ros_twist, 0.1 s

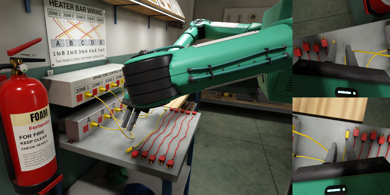R 571 -203 115, 17 -47 -87, -94 -33 0, 23. L 584 220 98, 18 46 -87, 92 -38 -1, 23. Base. Camera 272 812 424, 35 -89 -30, -93 -38 3

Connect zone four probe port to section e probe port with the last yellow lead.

right_twist: {linear: {x: -0.019, y: -0.095, z: -0.157}, angular: {x: 0.01, y: 0.00, z: -0.69}}
right_gripper: {position: 0.023}
left_twist: {linear: {x: -0.044, y: 0.015, z: -0.111}, angular: {x: -0.01, y: 0.00, z: 0.70}}
left_gripper: {position: 0.023}
cmd_vel: {linear: {x: 0.000, y: 0.000}, angular: {z: 0.00}}
